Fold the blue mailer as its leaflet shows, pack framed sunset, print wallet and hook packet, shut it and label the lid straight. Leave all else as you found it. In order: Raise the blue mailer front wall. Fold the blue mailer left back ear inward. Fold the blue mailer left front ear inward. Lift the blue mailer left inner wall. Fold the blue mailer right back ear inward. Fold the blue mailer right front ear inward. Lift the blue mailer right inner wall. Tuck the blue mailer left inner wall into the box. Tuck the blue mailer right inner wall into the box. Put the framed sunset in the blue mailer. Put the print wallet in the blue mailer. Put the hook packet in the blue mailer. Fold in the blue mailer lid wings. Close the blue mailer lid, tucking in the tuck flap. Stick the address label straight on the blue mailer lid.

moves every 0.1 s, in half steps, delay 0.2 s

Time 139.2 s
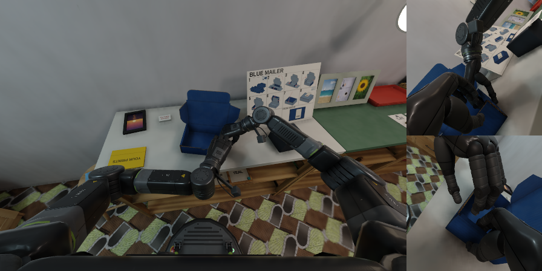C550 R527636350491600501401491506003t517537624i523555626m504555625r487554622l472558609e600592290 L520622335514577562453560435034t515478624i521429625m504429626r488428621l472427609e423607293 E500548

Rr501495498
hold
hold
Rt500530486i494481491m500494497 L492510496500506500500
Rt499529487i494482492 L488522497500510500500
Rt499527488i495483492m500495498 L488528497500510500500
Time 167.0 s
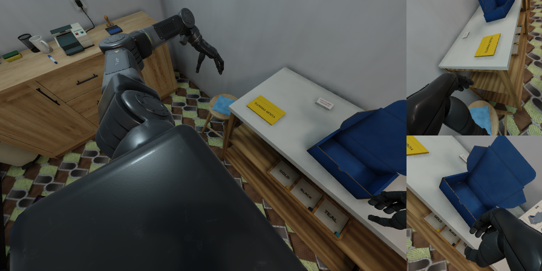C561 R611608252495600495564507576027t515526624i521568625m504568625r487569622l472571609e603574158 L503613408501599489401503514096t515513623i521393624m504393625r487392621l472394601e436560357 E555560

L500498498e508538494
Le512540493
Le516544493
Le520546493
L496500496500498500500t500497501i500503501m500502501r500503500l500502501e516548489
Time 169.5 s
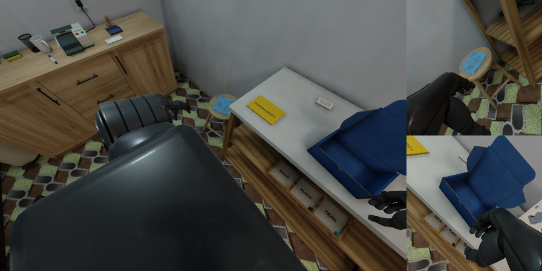C561 R611607252495600495564507576027t515526624i521568625m504568625r487569622l472571609e604574158 L459688394507600504418508444089t515506624i521403627m504400625r488400621l472402605e430616309 E555560

hold
L500498502
hold
hold
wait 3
L502498502
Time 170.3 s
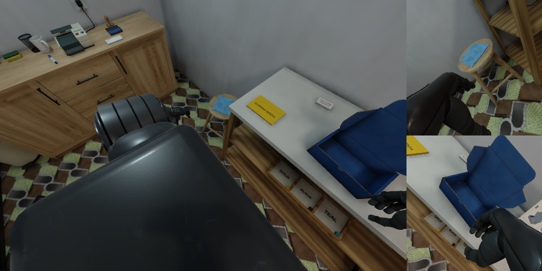C561 R611608252495600495564507576027t515526624i521568625m504568625r487569622l472571609e603574158 L459698393507600506422509438089t515506624i521403627m504400625r488400621l472402605e436619309 E555560

hold
L502498502
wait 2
L471492483493492512500
L440486467483486525500
L420482454477482531500
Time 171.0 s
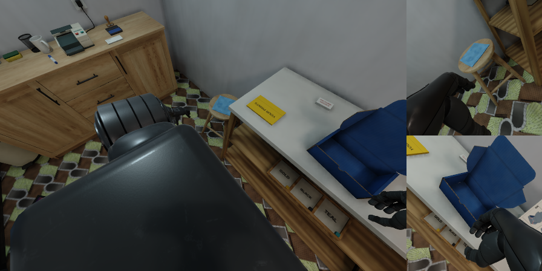C561 R611608252495600495564507576027t515526624i521568625m504568625r487569622l472571609e603574158 L459698394507600505422509438089t515506624i521402627m504400625r488400621l472402605e436619309 E555560

L420482456477482531500
L422484455477482531500
L422486455477484531500
L420484456477484531500
L420484456477484531500
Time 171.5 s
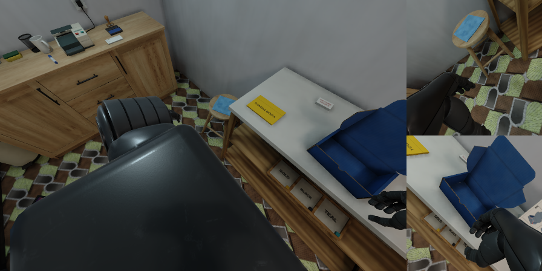C561 R611607252495600495564507576027t515526624i521568625m504568625r487569622l472571609e604574158 L440695382483598486434478428089t515506624i521402627m504400625r488400621l472402605e424615302 E555560

L422484457477482531500
L422486455477482531500
L422486455477482531500
L420486456477484531500
L420486456477484531500
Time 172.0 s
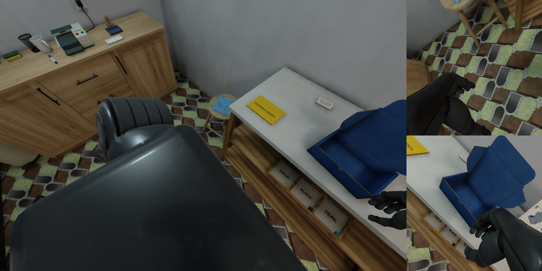C561 R611607252495600495564507576027t515526624i521568625m504568625r487569622l472571609e604574158 L420691369464586464453450427089t515506624i521402627m504400625r488400621l472402605e416609300 E555560

L426488459479484529500
L453492474487490519500
L479494489494496508500
hold
L502498500
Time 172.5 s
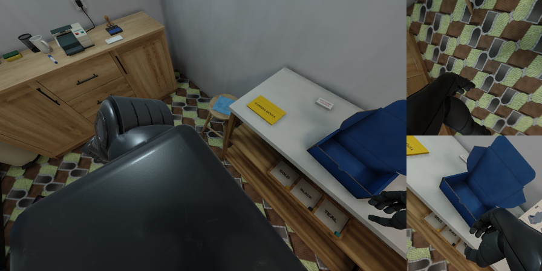C561 R611607252495600495564507576027t515526624i521568625m504568625r487569622l472571609e604574158 L403688359453570446474431433089t515506624i521402627m504400625r488400621l472402605e412604300 E555560

hold
R495508482500502500500 L512500497504492500500t500506499i500492498m500493500r500493500l500494497
R482522455498504502500 L524502493510480502500t500512496i500486495m500488497r500487497l500489493e511518475
R471534427498506502500 L536502488518470501500t500516493i500483492m500484493r500487495l500486490
R466538417498506502500 L539502486520466501500t498513493i500486493m500488493r500490495l500489492
R466540415498506502500 L543504486520464501500t497507495i500491494r500492495
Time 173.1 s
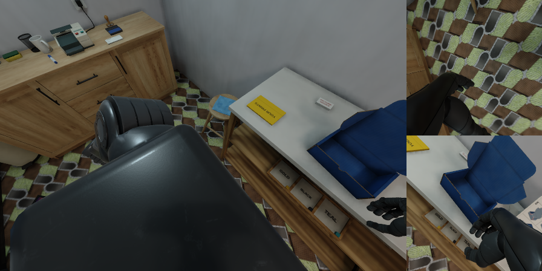C561 R609610246495600495566508575027t515526624i521568625m504568625r487569622l472571609e602573154 L406689358457572445480433428096t515514622i521394624m504391624r488391620l472395602e412605298 E555560

R466542419498508504500 L543506486520464503500t500503497i500493495r500495497l499495496
R467548423498508504500 L541506486520464503500t502501499i501494495
R467552427498508502500 L541504486520466503500i500498498
R467558429498506502500 L541504486520466501500
R469562433498506502500 L541506486520466501500
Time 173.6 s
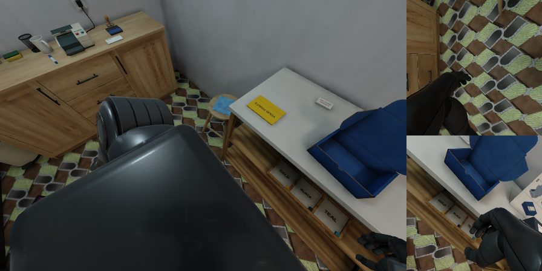C561 R601621227493600494570510571027t515526624i521568625m504568625r487569622l472571609e591562135 L416690356472581448505447415096t515524616i521381616m504382618r487381614l472386595e418612289 E555560

R469568439498506504500 L539506486520464501500
R471572445498508504500 L541506486520464501500e534522460
R474576449496508502500 L541504486520466503500e525514467
R472578451496508502500 L541506486520466503500e515508471
R472578453498506502500 L541506486520466501500e513506475
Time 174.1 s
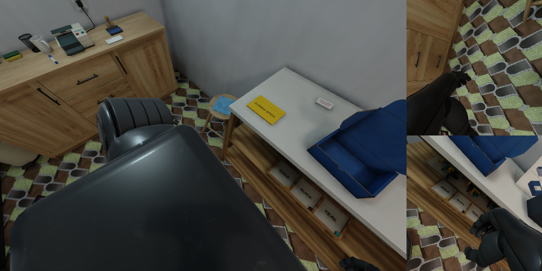C561 R594637211490599493574512566027t515526624i521568625m504568625r487569622l472571609e583552127 L427692353485589456531462413096t515524616i521382617m504382618r487381614l472386595e426618279 E555560

R472578453498506502500 L541506484520464501500e515506475
R474578453498508502500 L543506484520466501500e517506477
R472578453498508502500 L543508486520466501500e517508481
R472578453498508502500 L543508486520466501500e517508483
R472578455498506502500 L541506486520464501500e519508485
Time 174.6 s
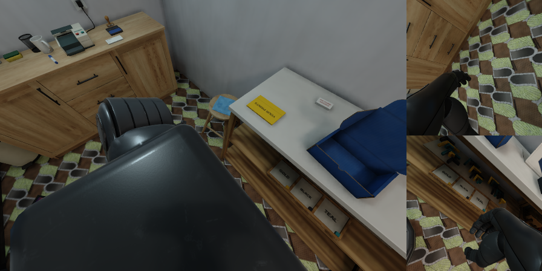C561 R587656199488599492577514562027t515526624i521568625m504568625r487569622l472571609e582555127 L437694350494595469556477420096t515524616i521382617m504382618r487381614l472386595e430620273 E555560

R474578455498506502500 L541506486520464501500e521508487
R474578453496506502500 L541508486520466501500e522508489
R478562463496506502500 L543508486520466501500e522508491
R487534481 L543508484520466501500e524510493
L543508484520464501500e524510497
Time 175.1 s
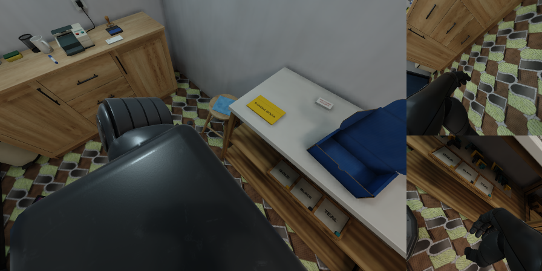C561 R580675187486599490580517557027t515526624i521568625m504568625r487569622l472571609e581563128 L448696348499599485577491437096t515524616i521382617m504382618r487381614l472386595e435622270 E555560

L543508486520464501500e526510499
L536506488516472501500e522508501
hold
L504502500502496500500
hold
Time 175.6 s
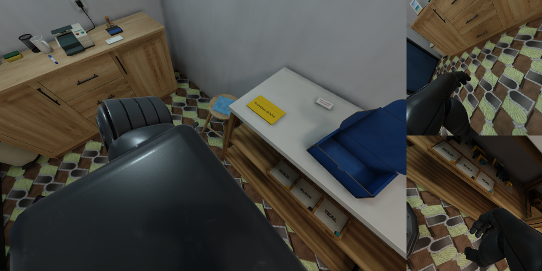C561 R579678186485598490581518556027t515526624i521568625m504568625r487569622l472571609e581566128 L457697345500600500592500460096t515524616i521382617m504382618r487381614l472386595e442625270 E555560

hold
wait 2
R502498504
R502496506 L498502502
hold
hold
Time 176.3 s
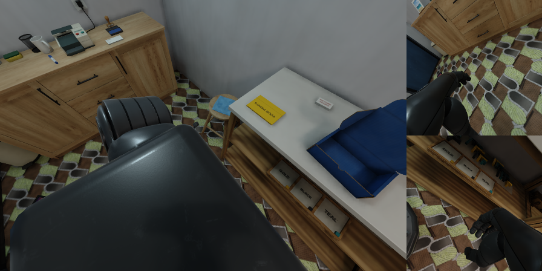C561 R579678186486598490581518556027t515526624i521568625m504568625r487569622l472571609e581566128 L457697345500600500592500460096t515524616i521382617m504382618r487381614l472386595e442625270 E555560

hold
hold
B501502502
B501505504
R500498502500500500500 B503509508
B504513512
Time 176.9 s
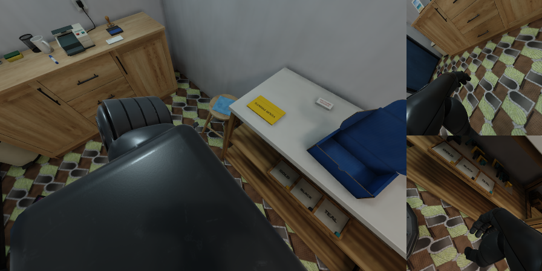C561 R579678187486598490581517556027t515526624i521568625m504568625r487569622l472571609e581566128 L457698345500600501592500460096t515524616i521382617m504382618r487381614l472386595e442625270 E555560

B505518516
B506522519
L500500504 B508526522
B509529526
B509534529
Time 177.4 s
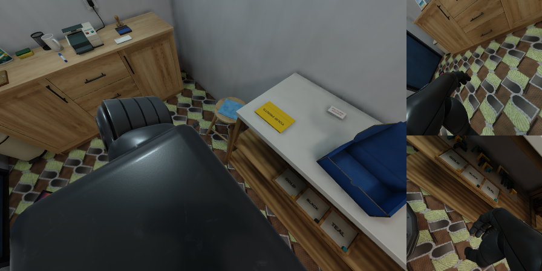C561 R579678186486598490581517556027t515526624i521568625m504568625r487569622l472571609e580566126 L457698345500600500592500460096t515524616i521382617m504382618r487381614l472386595e442625270 E555560

B510537532
B511541536
B512544539
B513547541
B514551544
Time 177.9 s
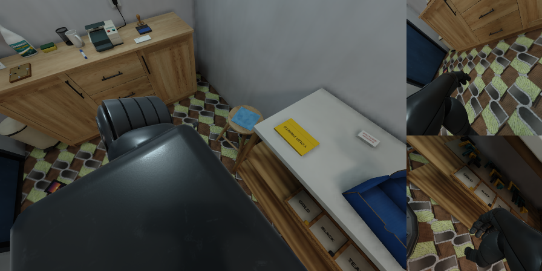C561 R579678186486598490581517556027t515526624i521568625m504568625r487569622l472571609e580566125 L457698345500600500592500460096t515524616i521382617m504382618r487381614l472386595e443625269 E555560

B514554548
B514557550
B515559552
L500500500 B516563554
B517565556
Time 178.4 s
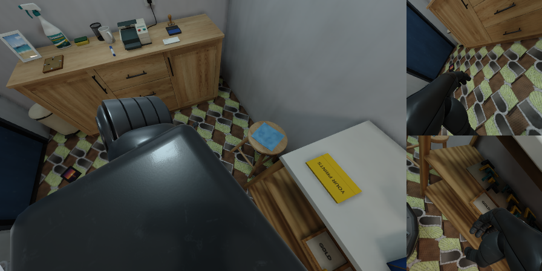C561 R579678186486598490581517556027t515526624i521568625m504568625r487569622l472571609e579566124 L457698345500600500592500460096t515524616i521382617m504382618r487381614l472386595e443625268 E555560

B517567558
B517569560
B517570562
B518572563
B518574565
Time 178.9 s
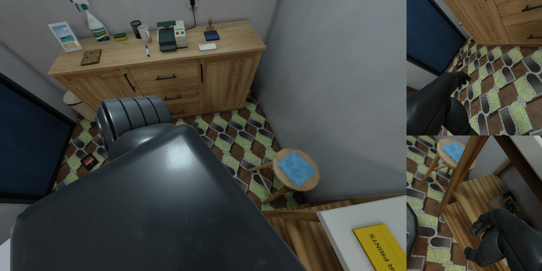C561 R579678186486598490581517556027t515526624i521568625m504568625r487569622l472571609e579566122 L457698345500600500592500460096t515524616i521382617m504382618r487381614l472386595e443625268 E555560

B518576565
B518576566
B519576566
B519577567
B519577568
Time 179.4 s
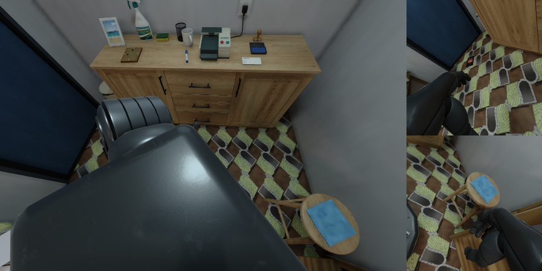C561 R579677186486598490581517556027t515526624i521568625m504568625r487569622l472571609e579566122 L457698345500600500592500460096t515524616i521382617m504382618r487381614l472386595e444625267 E555560

B519577568
B519577567
B519577566
B518576566
B518576566
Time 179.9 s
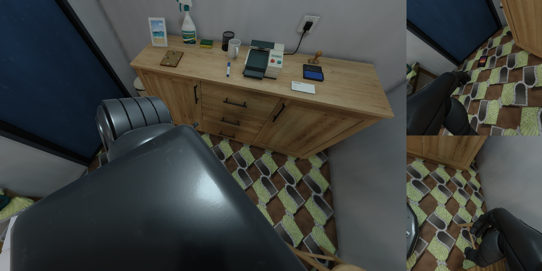C561 R579678186485598490581518556027t515526624i521568625m504568625r487569622l472571609e579566122 L457698345500600500592500460096t515524616i521382617m504382618r487381614l472386595e443625267 E555560

B518575565
B518573564
B517571562
B517569560
B517568559
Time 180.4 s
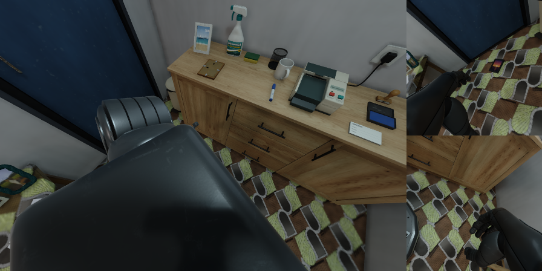C561 R579677186486598490581518556027t515526624i521568625m504568625r487569622l472571609e579566122 L457698345500600500592500460096t515524616i521382617m504382618r487381614l472386595e443625267 E555560

B517565557
B516563555
B516561553
B515558551
B514554548
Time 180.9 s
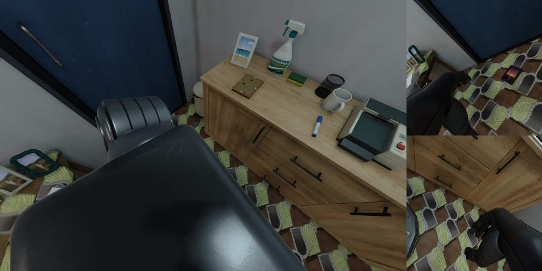C561 R579678186486598490581518556027t515526624i521568625m504568625r487569622l472571609e579566123 L457698345500600500592500460096t515524616i521382617m504382618r487381614l472386595e443625268 E555560

B513552546
B513549542
B513545539
B512541536
B510538534
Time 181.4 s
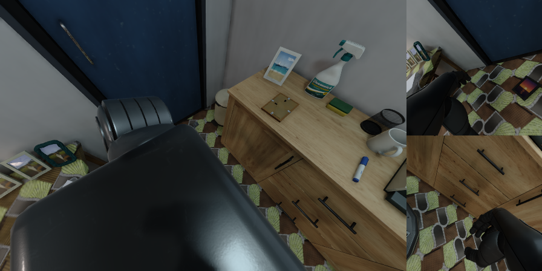C561 R579677186486598490581517556027t515526624i521568625m504568625r487569622l472571609e580566124 L457698345500600500592500460096t515524616i521382617m504382618r487381614l472386595e443625268 E555560

B509535531
B509531527
B508527523
B507523520
B505519517
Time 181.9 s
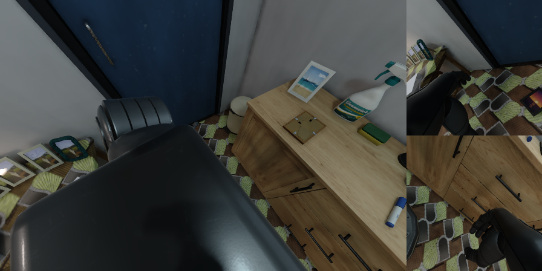C561 R580677186486598490581517556027t515526624i521568625m504568625r487569622l472571609e581566125 L457698345500600500592500460096t515524616i521382617m504382618r487381614l472386595e443625269 E555560

B504514513
B503510509
B502506505
hold
hold
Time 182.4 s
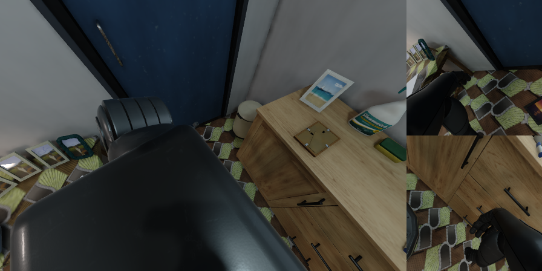C561 R579677186486598490581517556027t515526624i521568625m504568625r487569622l472571609e581566127 L457698345500600500592500460096t515524616i521382617m504382618r487381614l472386595e442625269 E555560

hold
R500502502 L500502502
R500508502e498508500 L500508502e486504511
R500516502e498518498 L500518502e477512517
R500526502e500528498 L498528500e471520521
